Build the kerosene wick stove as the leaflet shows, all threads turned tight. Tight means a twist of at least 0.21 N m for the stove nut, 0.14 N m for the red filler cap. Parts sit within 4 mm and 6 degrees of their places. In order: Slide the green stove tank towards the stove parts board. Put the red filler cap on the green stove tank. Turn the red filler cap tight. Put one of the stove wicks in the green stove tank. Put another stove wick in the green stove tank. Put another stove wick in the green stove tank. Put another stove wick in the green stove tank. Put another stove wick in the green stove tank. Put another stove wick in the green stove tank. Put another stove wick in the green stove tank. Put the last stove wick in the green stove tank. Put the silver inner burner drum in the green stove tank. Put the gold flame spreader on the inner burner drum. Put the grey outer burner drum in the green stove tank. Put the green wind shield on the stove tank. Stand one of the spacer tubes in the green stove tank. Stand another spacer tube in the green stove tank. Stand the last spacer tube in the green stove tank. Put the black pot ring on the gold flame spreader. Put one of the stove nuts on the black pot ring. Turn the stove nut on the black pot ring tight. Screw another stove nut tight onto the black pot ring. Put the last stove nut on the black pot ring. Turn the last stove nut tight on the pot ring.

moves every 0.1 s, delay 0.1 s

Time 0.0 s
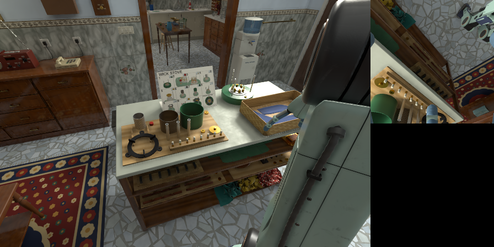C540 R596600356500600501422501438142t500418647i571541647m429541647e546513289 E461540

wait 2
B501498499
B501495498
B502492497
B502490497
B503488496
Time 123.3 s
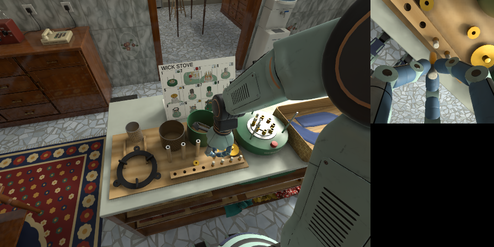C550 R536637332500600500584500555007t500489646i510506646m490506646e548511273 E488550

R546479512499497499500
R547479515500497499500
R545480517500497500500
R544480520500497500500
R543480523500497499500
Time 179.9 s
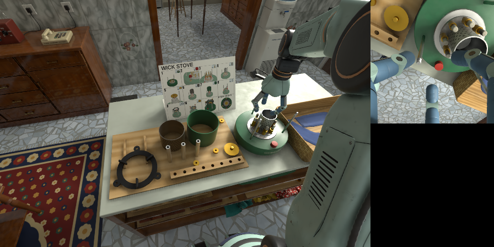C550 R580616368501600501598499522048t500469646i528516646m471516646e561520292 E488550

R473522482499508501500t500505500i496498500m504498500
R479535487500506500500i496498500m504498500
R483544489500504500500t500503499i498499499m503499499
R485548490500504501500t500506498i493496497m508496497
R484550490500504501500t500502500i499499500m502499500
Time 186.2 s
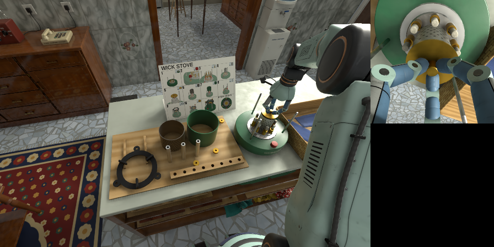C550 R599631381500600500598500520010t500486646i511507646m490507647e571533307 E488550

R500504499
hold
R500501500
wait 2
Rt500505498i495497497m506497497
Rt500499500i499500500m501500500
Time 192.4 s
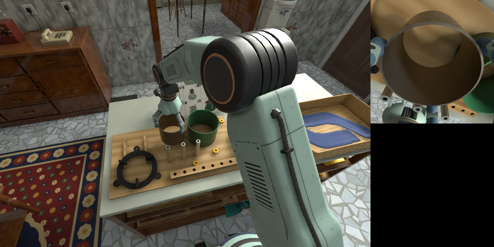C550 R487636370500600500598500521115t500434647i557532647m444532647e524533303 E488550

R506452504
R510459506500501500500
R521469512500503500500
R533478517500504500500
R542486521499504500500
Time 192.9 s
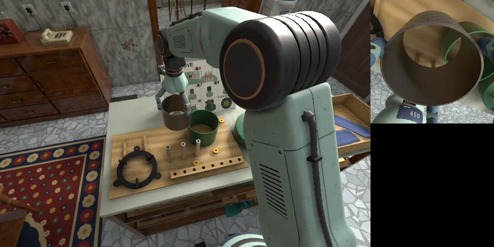C550 R495614374500600500598500518115t500434647i557532647m444533647e529527298 E488550

R547491521499504499500
R550493520500505499500
R550493518501505500500
R551492516501505500500
R553493513500505499500
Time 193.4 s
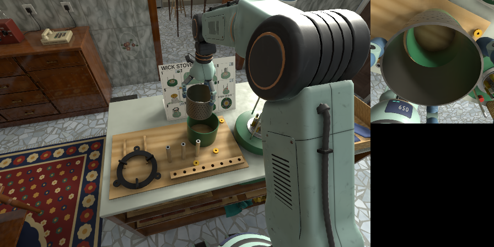C550 R521609384500600500600500510114t500434647i557532647m444533647e539527302 E488550

R552493510500505499500
R552493508500505500500
R552492505500505500500
R553492502500505499500
R554492500500505499500
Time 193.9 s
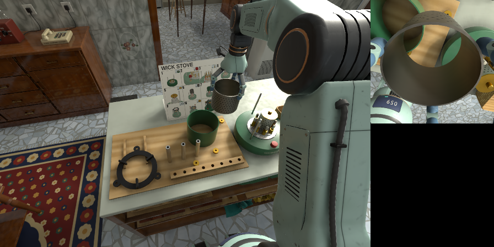C550 R553605389500600500600500499114t500434647i556532647m444533647e552527303 E488550

R553493497500505499500
R552493495500505500500
R551493493500505500500
R548496491500505499500m516489501
R544501490500504499500
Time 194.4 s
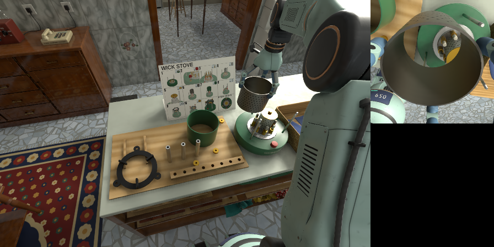C550 R581602386500600500599500490114t500434647i556532647m444533647e562527302 E488550

R539513490500503499500
R534526490500502500500
R526534492
R518535494
R510527496
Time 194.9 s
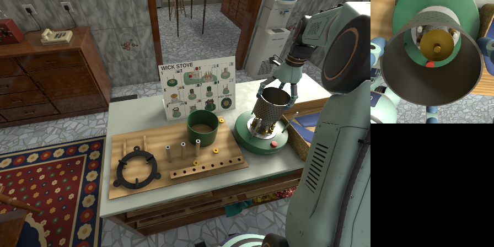C550 R597613381499600500599501486114t500434647i556532647m443532647e568528302 E488550

R505518498500501499500
R502509499
hold
hold
R499500500
R499502500
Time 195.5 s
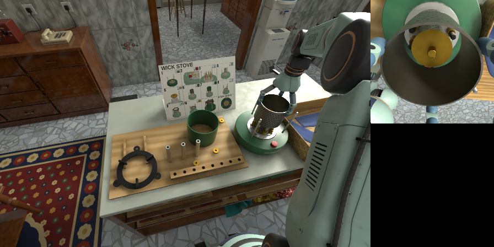C550 R599620381500600500599500486114t500434647i556532647m443532647e569530304 E488550

R499508500
R500513500
R500518500
R500521500
R499523500
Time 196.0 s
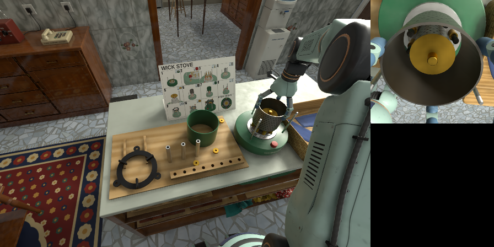C550 R599627381500600500599500486114t500434647i556532647m443532647e570531306 E488550

R499523499
R500518500
R500513500
R500506500
hold
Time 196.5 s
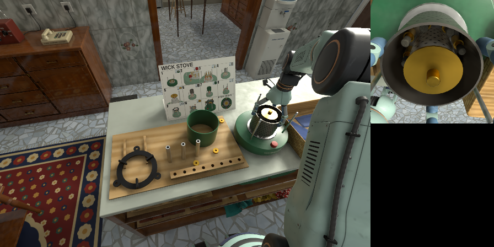C550 R599637381500600500599500486114t500434647i556532647m443532647e571535309 E488550

hold
R500501500t500506501i492496501m508494501
Rt500499500i500500501m500500501
Rt500498500i502501500m498501500
Rt500496500i504502500m497502500
Rt500490500i508505500m492505500
Ri508505500m492505500
Rt500495499i505503499m495503499
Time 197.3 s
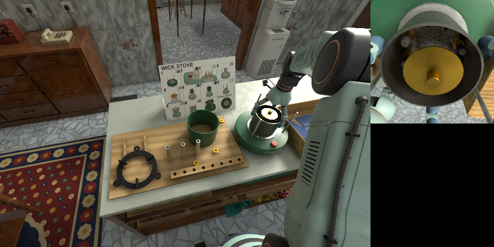C550 R599637380500600500599500486125t500429647i561534648m439535647e571535309 E488550

hold
Rt500501500
hold
R500495500
R500487500i500501500
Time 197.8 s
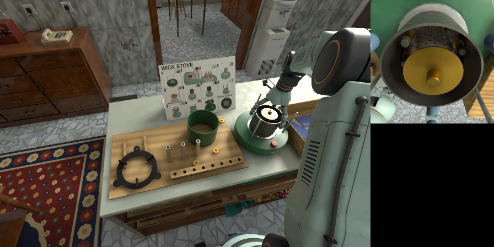C550 R599637380500600500599500486136t500424647i565537647m434538646e571534309 E488550

R500483500
R500483500
R500488500
R500494500
hold
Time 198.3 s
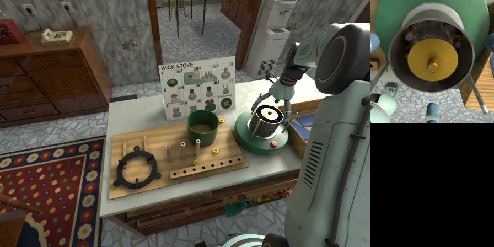C550 R599630381500600500599500486136t500424647i566538647m434538646e570532307 E488550

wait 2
Rt500498499i502501499m499501499
Rt500489496i510505496m491506496
Rt500478489i520511490m480512490
Rt500472484i526515485m474515485
Rt500477484i522512485m478512485
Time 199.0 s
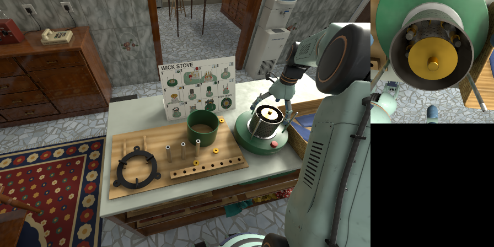C550 R599629381500600500599500486142t500414643i574543643m426543643e570532307 E488550

hold
Ri505503495m495503495
hold
hold
R493500496t500512510i489494508m511494508
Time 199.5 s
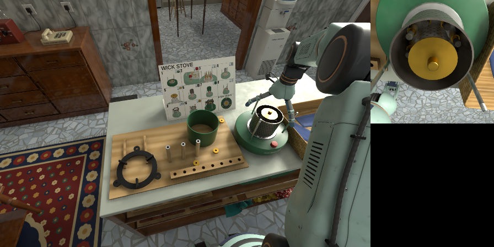C550 R599629381500600500599500486142t500391627i595555629m405555629e570532307 E488550

R485499493
R474498489t500511509i490494507m511494508
R464498486t500506504i493496504m503498501
R457499485t500504503i496498503m504497503
R454500486t500502501i495497503m505497503
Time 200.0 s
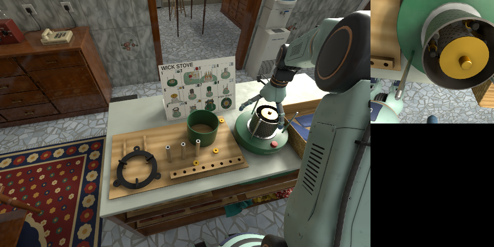C550 R586629375501600500599499485142t500404638i583548638m416549637e565527302 E488550

R452502489t500501501i499499501m503499502
R451504492t500503501i496498502m504498502
R451507496t500499499i502501499m498501499
R452509499t500503502i495497503m504498503
R452511503t500507503i490494505m510494505
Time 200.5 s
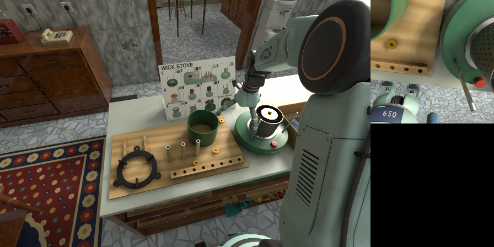C550 R557632371501600500599499485142t500406639i580546640m419547639e552523298 E488550

R451511505t500511505i485491507m515491507
R453510509t500497499i504503498m496502498
R454510511m491505496
R458510512
R464508512
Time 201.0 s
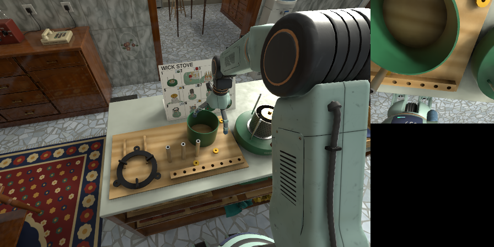C550 R531637376501600500599499485142t500407640i579546641m420546640e543528304 E488550

R474506510i502501499
R484504507
R493502504
hold
hold
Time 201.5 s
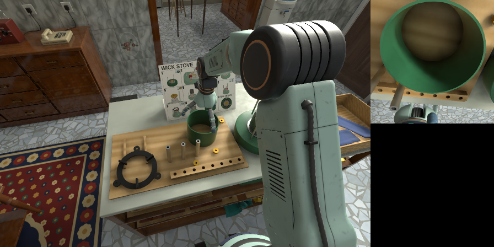C550 R523639379500600500599500485142t500406639i581547640m419547640e539532307 E488550

hold
R500505500
R501511501501499500500
R501517501
R500519500t500507504i495497504m505497503
R500516500
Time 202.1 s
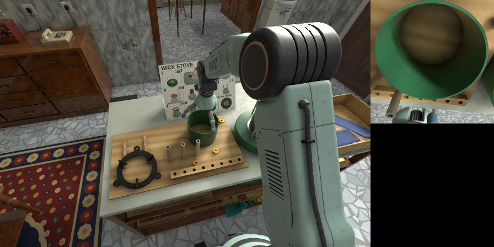C550 R524645379500600501599500486142t500406639i581547640m419547640e539534309 E488550

R500511501
R500506500t500499500i498499501m500500501
Rt500502501i494496503m503498502
Rt500501500i499499500m501499501
Rt500503501i494496503m504497502
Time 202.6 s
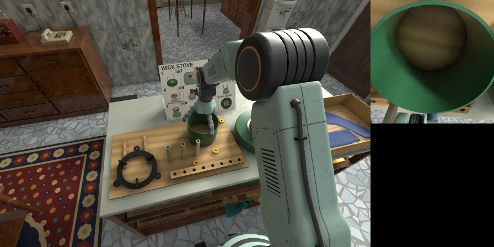C550 R523649379500600501599500486142t500411643i576544644m423545643e538536311 E488550

Rt500507503i489493505m509495504
Rt500512504i482489507m516491506
Rt500512504i482489506m516491506
R500499500i483491505
R501492501m515492505
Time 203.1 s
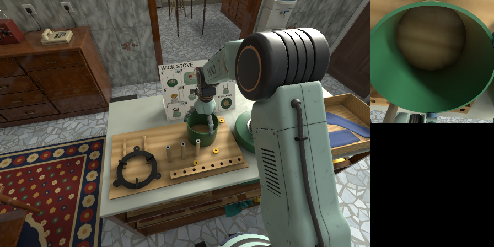C550 R523648379500600501599500486142t500416645i570540646m428541645e538535310 E488550

R503482502
R511470505
R519462508
R526459511
R532459512
